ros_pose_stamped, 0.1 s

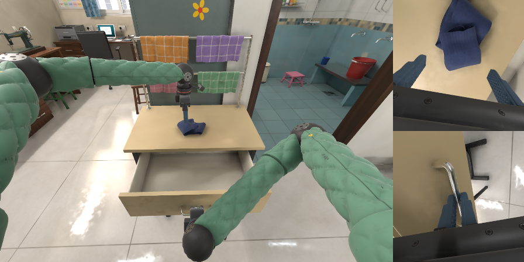R 432 1 689, 66 2 -75, -75 -3 -66, 10. L 844 58 903, 0 0 -100, -100 -8 0, 109. Base. Head 0 39. Camera 150 1 1362, 77 0 -64, 0 -100 0
right_pose: {position: {x: 0.4323, y: 0.0005, z: 0.6886}, orientation: {x: -0.673, y: 0.650, z: -0.246, w: 0.253}}
right_gripper: {position: 0.0098}
left_pose: {position: {x: 0.8443, y: 0.0581, z: 0.9029}, orientation: {x: 0.734, y: -0.679, z: -0.001, w: 0.001}}
left_gripper: {position: 0.1086}
base: {forward: 0.0000, left: 0.0000, turn_left: 0.000}
head: {pan: 0.002, tilt: 0.680}

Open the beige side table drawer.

right_pose: {position: {x: 0.4253, y: 0.0008, z: 0.6886}, orientation: {x: -0.672, y: 0.652, z: -0.243, w: 0.253}}
right_gripper: {position: 0.0068}
left_pose: {position: {x: 0.8444, y: 0.0580, z: 0.9031}, orientation: {x: 0.734, y: -0.679, z: -0.001, w: 0.001}}
base: {forward: -0.0001, left: 0.0001, turn_left: 0.000}
